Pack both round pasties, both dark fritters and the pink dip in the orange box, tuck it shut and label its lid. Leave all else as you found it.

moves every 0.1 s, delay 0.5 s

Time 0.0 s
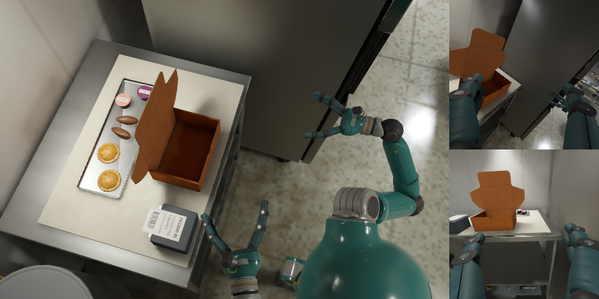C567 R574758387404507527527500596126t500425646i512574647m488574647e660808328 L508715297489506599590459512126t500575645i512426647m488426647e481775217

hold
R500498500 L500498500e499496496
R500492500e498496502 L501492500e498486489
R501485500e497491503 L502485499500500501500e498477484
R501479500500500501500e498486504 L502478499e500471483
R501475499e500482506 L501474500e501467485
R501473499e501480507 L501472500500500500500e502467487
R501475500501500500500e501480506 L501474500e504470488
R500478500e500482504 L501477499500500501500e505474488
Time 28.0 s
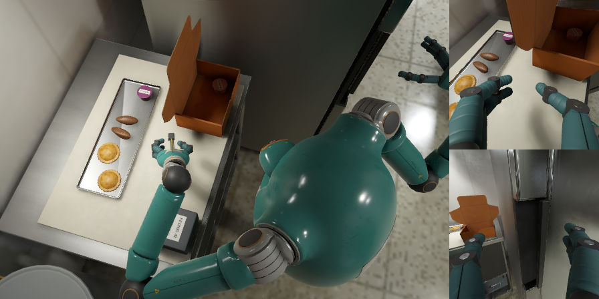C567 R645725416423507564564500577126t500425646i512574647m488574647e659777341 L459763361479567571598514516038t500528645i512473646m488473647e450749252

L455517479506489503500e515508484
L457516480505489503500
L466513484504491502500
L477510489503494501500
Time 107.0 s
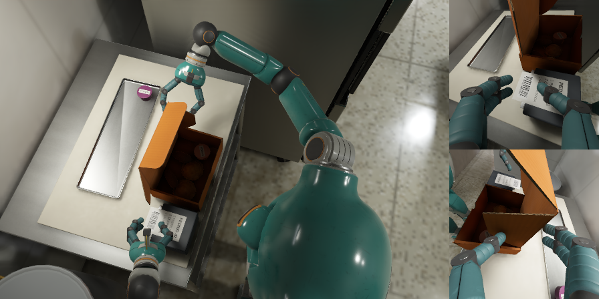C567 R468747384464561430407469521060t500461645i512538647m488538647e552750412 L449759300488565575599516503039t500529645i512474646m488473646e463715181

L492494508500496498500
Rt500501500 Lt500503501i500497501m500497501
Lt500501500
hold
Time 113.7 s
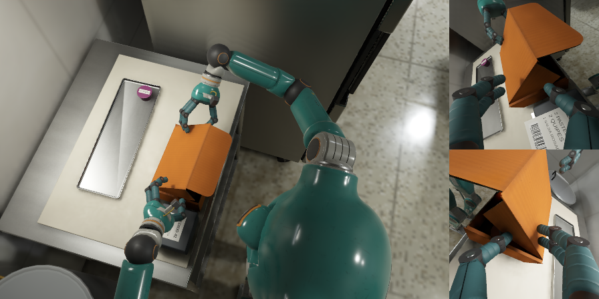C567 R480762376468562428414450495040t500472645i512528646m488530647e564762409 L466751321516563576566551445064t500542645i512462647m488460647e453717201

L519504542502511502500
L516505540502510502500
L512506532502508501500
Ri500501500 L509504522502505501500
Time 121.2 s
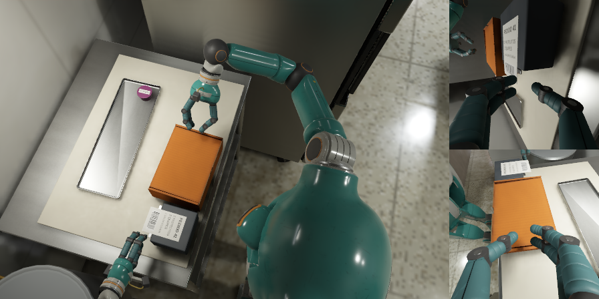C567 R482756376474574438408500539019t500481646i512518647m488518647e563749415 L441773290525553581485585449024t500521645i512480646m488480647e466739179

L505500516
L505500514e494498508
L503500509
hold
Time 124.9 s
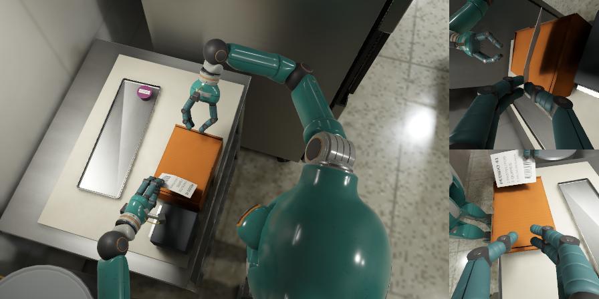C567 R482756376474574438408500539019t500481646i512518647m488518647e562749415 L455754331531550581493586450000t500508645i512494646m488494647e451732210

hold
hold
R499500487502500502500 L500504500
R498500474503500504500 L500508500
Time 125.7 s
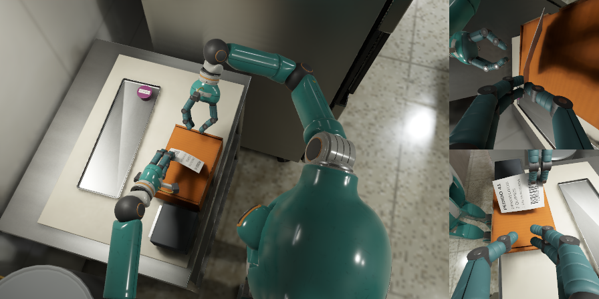C567 R482756376474574438408500539019t500481646i512518647m488518647e563749415 L461754348528553580483585450000t500508645i512494646m488494647e449728227

R498502472507500507500 L500510500
R499504485505500506500 L500509500t500497499i500501500m500503499
R500513494503500504500 L500508500t500499500m500501500
R501520499 L500505500t500501500i500499500m500499500
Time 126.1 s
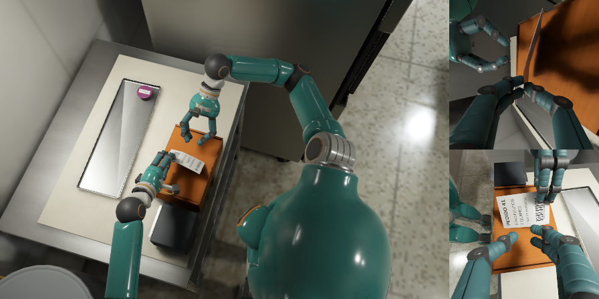C567 R480756363470576443408492539019t500481646i512518647m488518647e560750414 L461758349528553580483585450000t500508645i512494646m488494647e450731227

R500521500 L500502500t500502500i500498500m500498500
R500518500 Lt500504500i500496500m500496500
R500514501 Lt500505500i500495500m500495500
R500511501 Lt500507500i500495500m500494500
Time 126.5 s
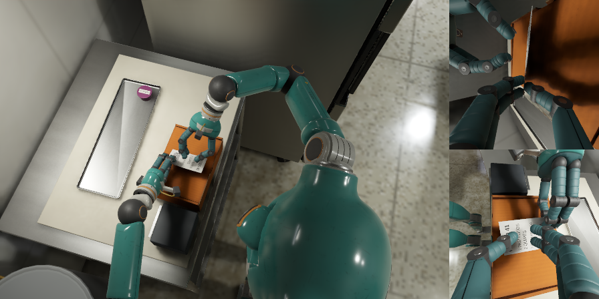C567 R479757351461578451410479538019t500481646i512518647m488518647e557750413 L461762349528553580483585450000t500508645i512493647m488494647e450733227

R500509501 L500500500i500496500
R500509500t500499500
Rm500499499 Lt500499500
Lt500499500
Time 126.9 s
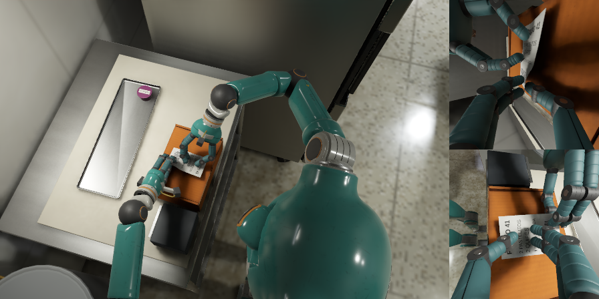C567 R479766351460578452410477538019t500481646i512518647m488518647e560755412 L461764349528553580483585450001t500510645i512492647m488492647e450734227

hold
Rm500497500
Rt500497502
Rt500496502
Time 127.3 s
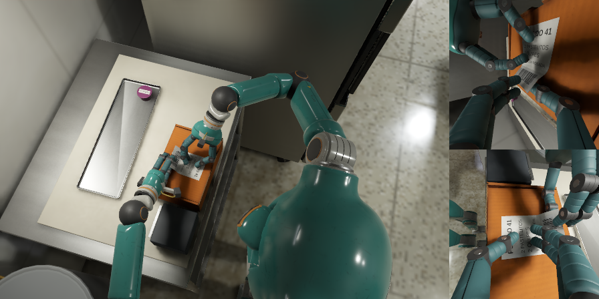C567 R479768351459577451410477538018t500483645i512518647m488519647e561756412 L461764348528553580483585450013t500516645i512487647m488487647e450734227

Rm500496500 L498499501
hold
Rt500496502m500496500
Rt500495503m500496500 L499499501
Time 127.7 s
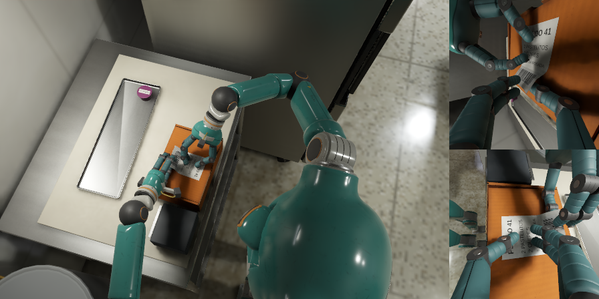C567 R479768351460577451410477538018t500483644i512518647m488519646e561756412 L461764348528553580483585450012t500516645i512486647m488486647e450734227

hold
Rt500495502
R499509501m500496499 L497500501
R499511501t500494502m500495499 L494499502
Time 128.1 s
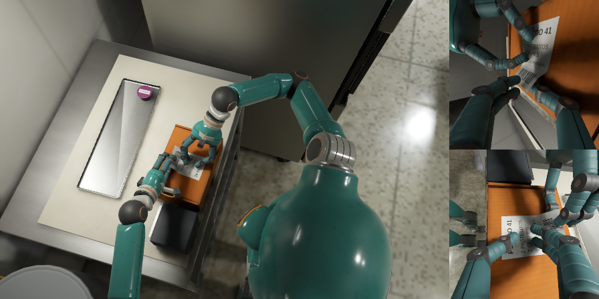C567 R479768351459577451410477538018t500483645i512518647m488519647e561756412 L461764348528553580483585450012t500516645i512486647m488486647e450734227

L492498503
R500511501 L491498504
L490498504
L490498504
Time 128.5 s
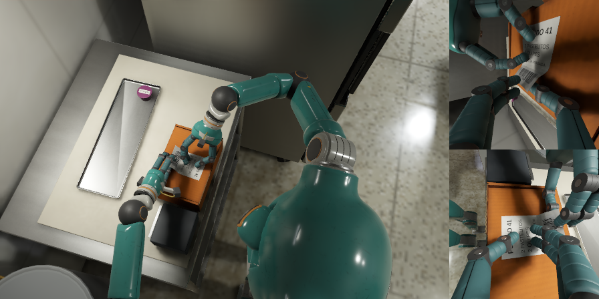C567 R479768351459577451410477538018t500483645i512518647m488518647e561756412 L461764349528553580483585450012t500516645i512486647m488486647e450734227

Rt500494503m500495499 L490498504
L489498504
Rt500493503 L488498504
L488498505
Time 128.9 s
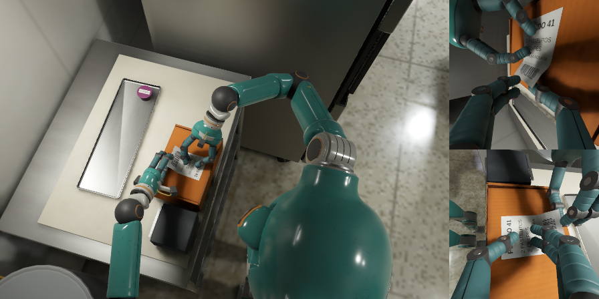C567 R479768351459577451410477538018t500482645i512518647m488518647e561756412 L458763349528553580483585450012t500516645i512486647m488486647e450734229

L490498504
hold
Rt500492502m500494498
hold
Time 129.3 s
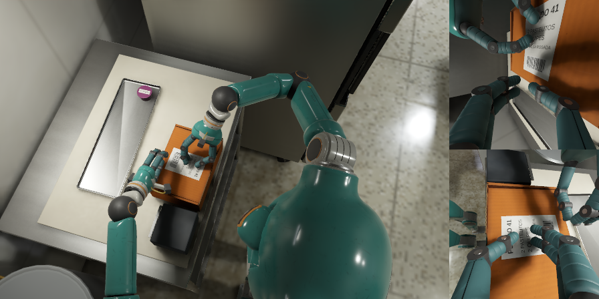C567 R479768351459577451410477538018t500483645i512518647m488518647e561756412 L454762351528553580483585450012t500516645i512486647m488486647e450735231

Rt500491502
Rt500491503
L499501501
Rm500496499 L499502501
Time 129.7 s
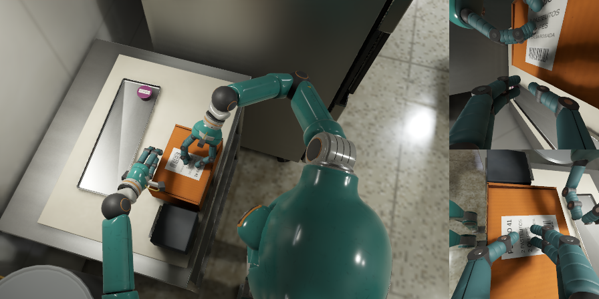C567 R479768351459577451410477538018t500483645i512518647m488518647e561756412 L450761352528553580483585450012t500516645i512486647m488486647e451735233

hold
Rm500497500
Rt500491504
Rm500498500
R500510501 L498499500t500503500i500497500m500497500
R499502501t500490503 L495493492
R497495502 L493487482t500503500i500496500m500496500e498490482
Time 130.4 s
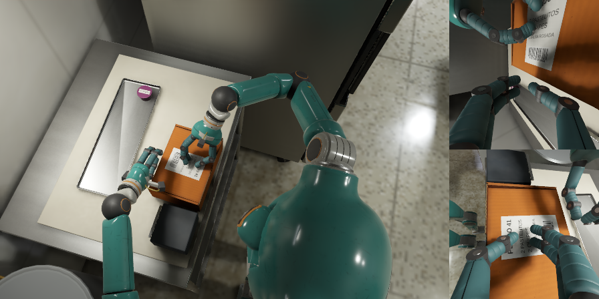C567 R479768351459577451410477538018t500482645i512518647m488516646e561756412 L450761352528553580483585450012t500516645i512486647m488486647e451735233

R490494503m500501500 L493484479t500504500i500496500m500496500
R483495504t500498500m500502500 L494484480i500496500
R479500506t500506498m500503500 L494488482500500500500t500505500i500495500m500495500
R479503506t500508498 L494490484t500503500
R486509504 L495490486t500508500i500492500m500492500
R495514501 L495491487t500503500i500497500m500496500
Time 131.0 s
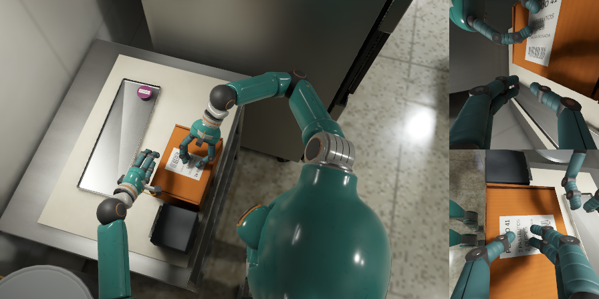C567 R478766352460578452410478538024t500475648i512518647m488515646e560755412 L448758347527553580483585450019t500519645i512483647m488483647e450733229

R499511498 L496492488t500510500i500490500m500490500
R497511496 L496494489t500503500i500497500m500497500
R494510492t500498501 L495495491t500510500i500490500m500490500
R494510488m500500501 L494494492t500502500i500497500m500497500
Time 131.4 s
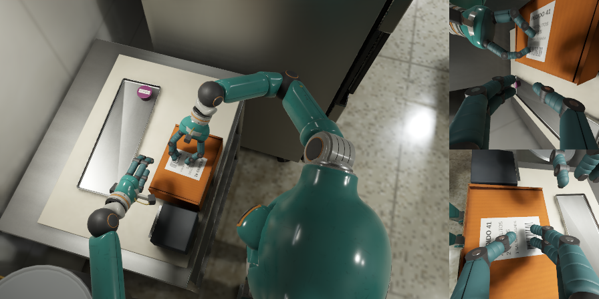C567 R469766354460578452410478538021t500479646i512518647m488517646e553754411 L445751339527553580483585450028t500523646i512478647m488478647e450730222

R496509487t500495502m500501502 L496494492t500510500i500490500m500489500
R497507489 L497496493t500510500i500490500m500490500
R498494492t500493503m500502503
R499480496t500489503i500503500m500506503e488493499 Lm500495499
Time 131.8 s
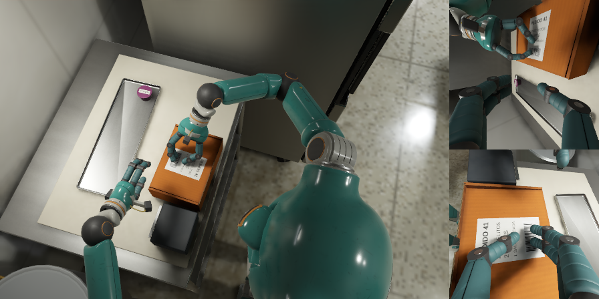C567 R469768353460578451410477538016t500484644i512518647m488517645e553755410 L444748334527553580483585450043t500531646i512471647m488471647e450729217

R500469500t500493501m500505501
R502468503t500498499m500503499 L501499500
R504472510t500496499i500507500m500506499
R506475517t500499499i500503499m500502499
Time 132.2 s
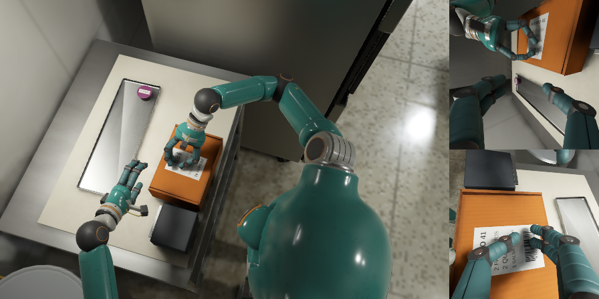C567 R467767349460578452410477538016t500484644i512518647m488516646e549756409 L443745331527553580483585450064t500541646i512461647m488460647e450728215

R508478525t500491500i500511500m500510500
R510480531t500497500i500504500m500503500
R512484536t500490500i500511500m500511500
R512488537t500490500i500510500m500510500
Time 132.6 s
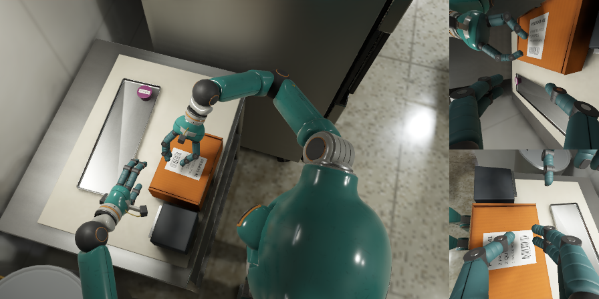C567 R467755350460578452410477538028t500476646i512521647m488521647e545751410 L443745331527553580483585450070t500544646i512458647m488457647e450728214

R507493524
R502498508
L499501500
hold
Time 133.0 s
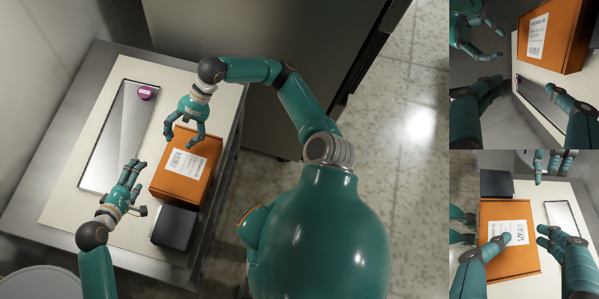C567 R471745361460578452410477538041t500470646i512528647m488528647e549744413 L443745331527553580483585450070t500544646i512458647m488457647e450728214

R500501500
hold
R500502500
L501501499
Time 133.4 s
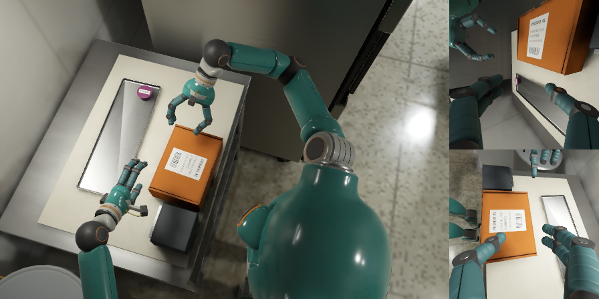C567 R474742370460578452410477538059t500461646i512538647m488537647e555742416 L443745331527553580483585450070t500544646i512458647m488457647e450728214

Le500497498
hold
hold
hold
L500500500
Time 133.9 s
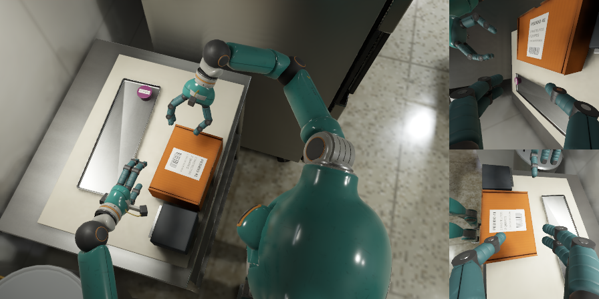C567 R474743370460578452410477538060t500461646i512538647m488538647e555742416 L443745331527553580483585450070t500544646i512458647m488457647e450728214

hold
hold
hold
hold
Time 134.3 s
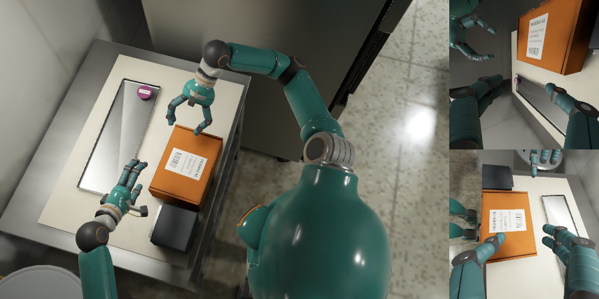C567 R474743370460578452410477538060t500461646i512538647m488538647e555742416 L443745331527553580483585450070t500544646i512458647m488457647e450727214

hold
hold
hold
hold
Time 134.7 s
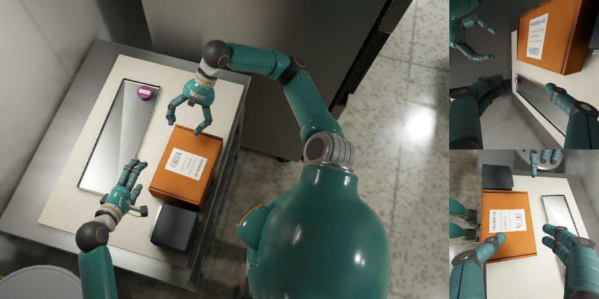C567 R474743370460578452410477538060t500461646i512538647m488538647e555742416 L443745331527553580483585450070t500544646i512458647m488457647e450727214

hold
hold
hold
hold
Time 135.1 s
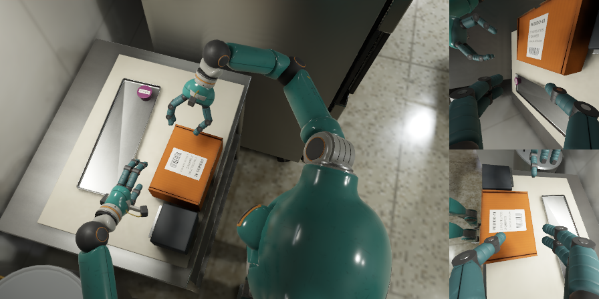C567 R474743370460578452410477538060t500461646i512538647m488538647e555742416 L443745331527553580483585450070t500544646i512458647m488457647e450727214

done
